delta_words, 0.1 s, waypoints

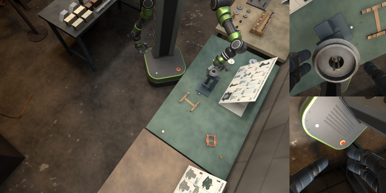R -17 1397 1113, 52 84 14, 42 -40 81, 29, tips 0 -24 145, 12 23 147, -12 23 146. L 465 1045 651, -2 100 0, -93 -2 -36, 83, tips 0 50 145, 12 -49 147, -12 -50 147. Base. Camera 2042, -2 92 40, 100 2 0

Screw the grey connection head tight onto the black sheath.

R right 0 tipaway 0 close 1i500500500m500500500 L left 1 up 1 near 4 tipnear 1 ccw 36 tipleft 1 close 8t500495500i500504500m500504500 B500500500
